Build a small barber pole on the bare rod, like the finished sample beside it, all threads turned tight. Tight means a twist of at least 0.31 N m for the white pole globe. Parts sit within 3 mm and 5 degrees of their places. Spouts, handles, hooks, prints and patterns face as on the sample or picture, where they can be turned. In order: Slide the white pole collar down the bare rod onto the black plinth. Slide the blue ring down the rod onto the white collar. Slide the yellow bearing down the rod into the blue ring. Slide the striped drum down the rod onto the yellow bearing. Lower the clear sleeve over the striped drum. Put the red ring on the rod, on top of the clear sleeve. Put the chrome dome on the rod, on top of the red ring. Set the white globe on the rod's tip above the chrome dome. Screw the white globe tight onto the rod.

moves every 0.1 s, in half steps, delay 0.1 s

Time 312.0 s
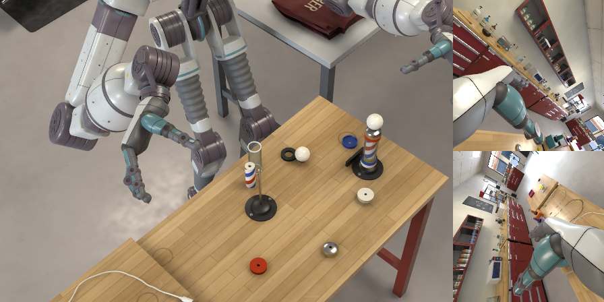C550 R457760455557507418424543451119t521486652i530630654m506630655e380829549 L611800549431510429429502570119t521513652i530370654m506370654e577843696

hold
B496499500
B487497500
B474495500
B460493500
B450491499
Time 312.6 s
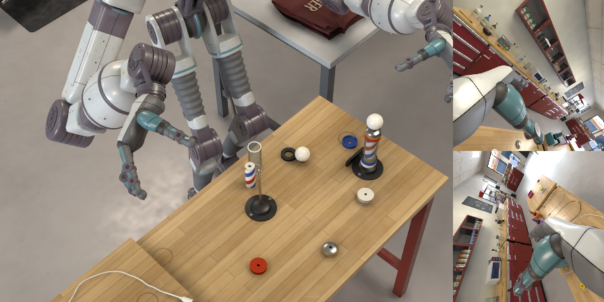C550 R453760460557508418424543451119t521486652i530630654m506630655e377829553 L607801553430510429429501570119t521513652i530370654m506370654e573843700

B443489499
B439488500
B439488500
B441489500
B447490499
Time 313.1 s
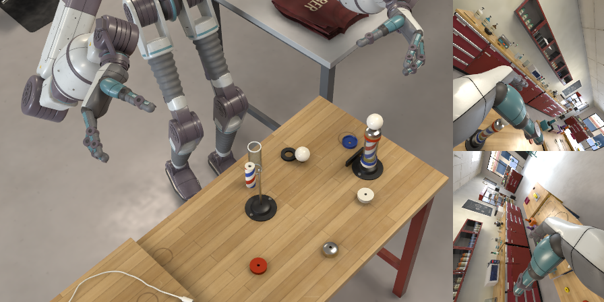C550 R430760485557507418424543451119t521486652i530630654m506630655e356829577 L585800578430510429429502570119t521513652i530370654m506370654e553843723

B455491500
B466493500
B479496500
B492499500
hold
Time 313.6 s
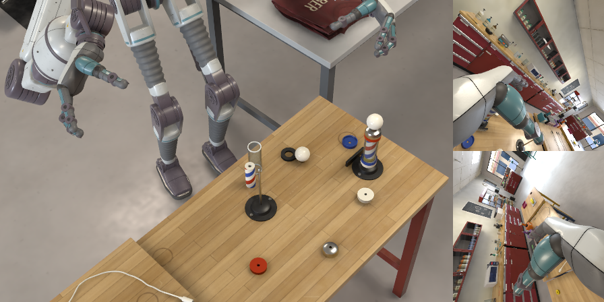C550 R416759501557507418424543451119t521486652i530630654m506630655e341829594 L571799593431510429429502570119t521514652i530370654m506370654e538843740

hold
hold
hold
hold
hold
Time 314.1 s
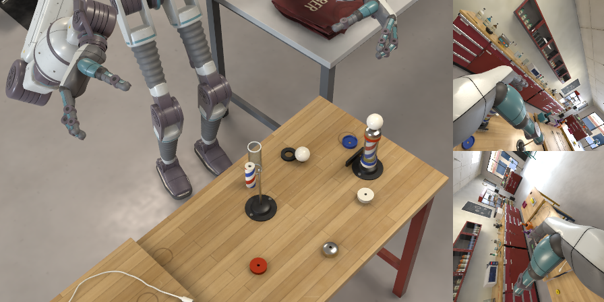C550 R418760500557507418424543451119t521486652i530630654m506630655e341829593 L572800592430510429429502570119t521514652i530370654m506370654e538843740

hold
hold
hold
hold
Ri499500500m500492500
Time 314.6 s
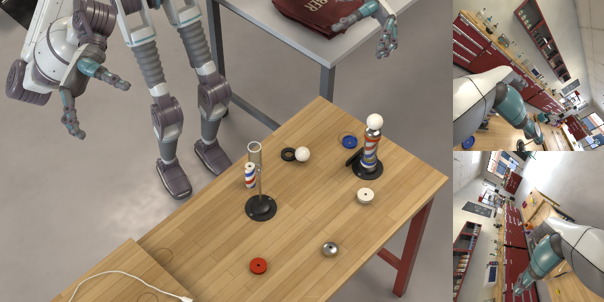C550 R418760500557507418424543451119t521486652i530630654m506630655e341829594 L572800593430510429429502570119t521514652i530370654m506370654e538843740

Ri496500500m500468494
Ri493500499m501438471
Ri493500499m502436445
hold
hold
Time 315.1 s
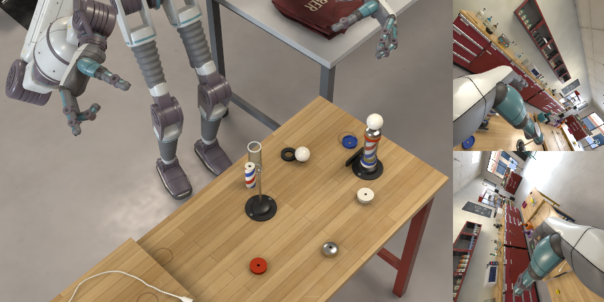C550 R418760500557507418424543451088t521486652i523629653m507561614e341829594 L572800593430510429429502570119t521514652i530370654m506370654e538843740

Rm501497491
Rm501499493
hold
hold
Li499500500m500503500
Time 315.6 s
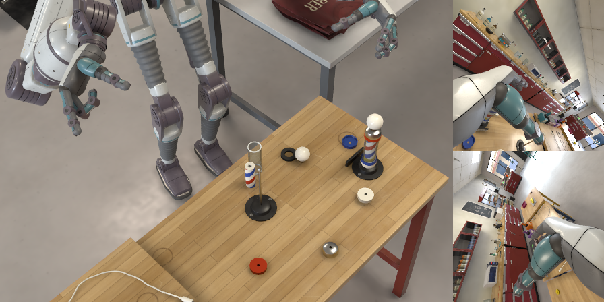C550 R418760500557507418424543451086t521486652i522629653m509555594e341829594 L572800593430510429429502570119t521514652i530370654m506370654e538843740

Li497500500m500524497
Li494500500m501558479
Li493500499m502568450
Lm502548445
Lm502519461
Lm501504484
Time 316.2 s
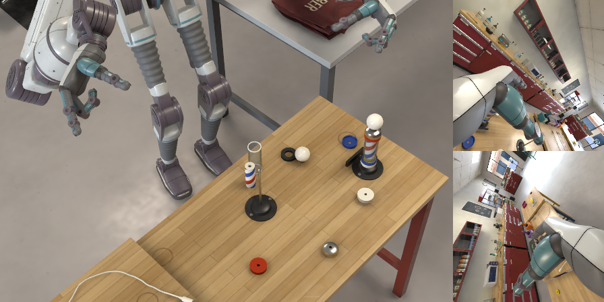C550 R418760500557507418424543451085t521486652i522629653m509555593e341829594 L572800593430510429429502570086t521514652i523373654m507442610e538843740

Lm500501495
hold
Lm500500499
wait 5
R512506501t500502501i500491502
R526512502t500505501i500488502
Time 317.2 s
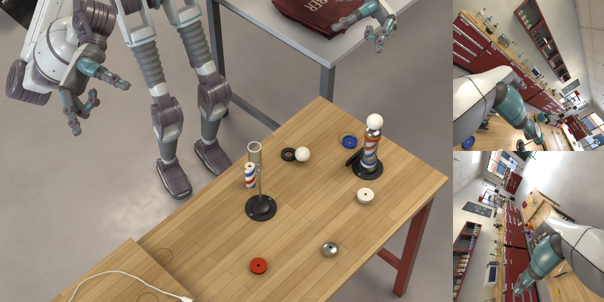C550 R418760500557507418424543451085t521486652i522629653m509555593e341829594 L572800593430510429429502570083t521514652i522375654m508446593e538843740

R546520505499496504500t500508501i500486501e518506493
R565530507500492507500t500511501i500488500e520506493
R581538509500490510500t500512501i500489500e527508491
R590542511502488511500i500489500e534510488
R594544512502486511500t500505498i500489500e536510490
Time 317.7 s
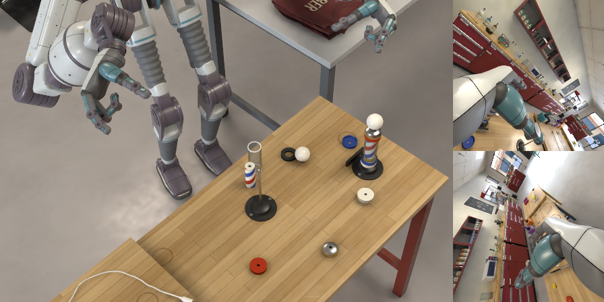C550 R432766502561510421425539447063t522499655i522610654m509555593e347831592 L572800593430510429429502570083t521514652i522375654m508446593e538843740

R593544513500486513500t500506499i500494500e537512491
R593544513500486513500t500508500i500495500e538512489
R593544513500484513500t500510500e541510489
R593542513500484513500t500511500e543508490
R595542514500486513500i500491500m500500498e546508490
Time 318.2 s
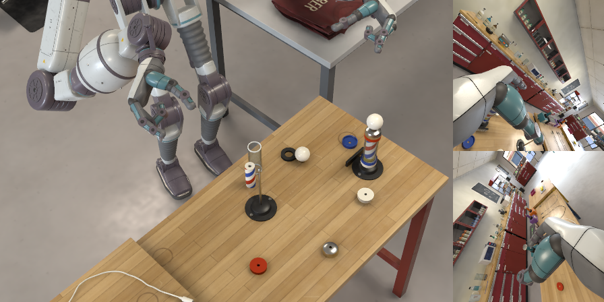C550 R458778506568518429428530438047t522510653i522599654m509555593e358834589 L572800593430510429429502570083t521514652i522375654m508446593e538843740

R593542513500486513500t500499500i499500500m500500499e547506488
R595542514500484513500t500501500e548508489
R595542514500484513500t500501500m500500501e551506489
R595540514500486513500e553504490
R595540514502486514500t500502500e554502488
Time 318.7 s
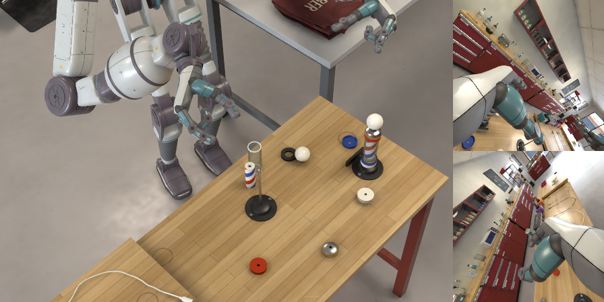C550 R484790510574527438433522429040t522516653i521598654m509555592e372836586 L572800593430510429429502570083t521514652i522375654m508446593e538843740

R595540514503486512500e556500490
R596540513502486511500e556500490
R595538514500484513500e557500491
R595538514500484513500e559498492
R596536516500486513500e560496491
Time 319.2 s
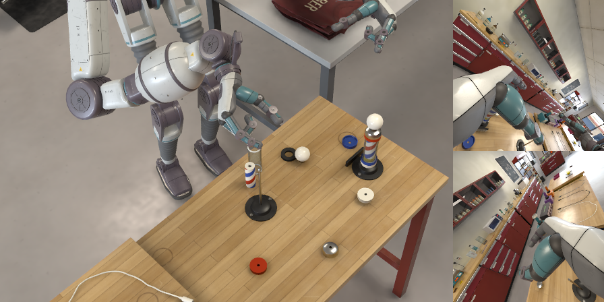C550 R510801515577537448440514421038t522518653i521598654m509555593e388836583 L572800593430510429429502570083t521514652i522375654m508446593e538843740

R596538516500486513500e562492492
R596538516500486513500e563492493
R596536516500486513500e563490493
R596536516502486514500e565488494
R597536514502486514500e566486495
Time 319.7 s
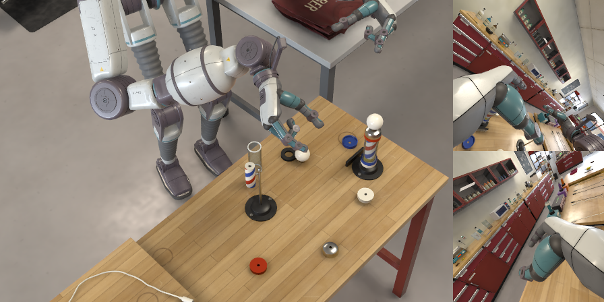C550 R537812520578546458450507414038t522518653i521598654m509555593e405834581 L572800593430510429429502570083t521514652i522375654m508446593e538843740

R597534514502484511500e566484495
R596536516502486511500e567482498
R595536514500486513500e568480499
R586532513500488513500e563480500
R572530512501490508500e553482503
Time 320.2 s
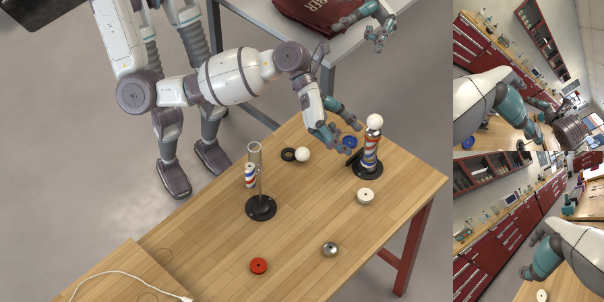C550 R563822524577556469461502408038t522518653i521598654m509555593e424829581 L572800593430510429429502570083t521514652i522375654m508446593e538843740

R548524509501492506500
R526516502500494503500
R507510500
hold
R500500500
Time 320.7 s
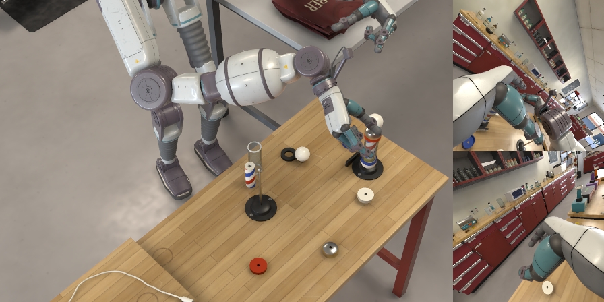C550 R575828527575560473467500406038t522518653i521598654m509555593e433827581 L572800593430510429429502570083t521514652i522375654m508446593e538843740

hold
hold
hold
R498514499
R500532500
R499560502e492514511
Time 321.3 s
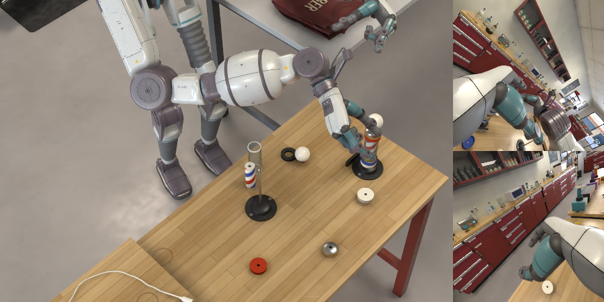C550 R575830526576560474467500406038t522518653i521598654m509555593e433827582 L572800593430510429429502570083t521514652i522375654m508446593e538843740

R499580502500500500500e489516514
R497600500e491522521
R499606502e493524525
R499612502500500500500e497522528
R499610502e501518526
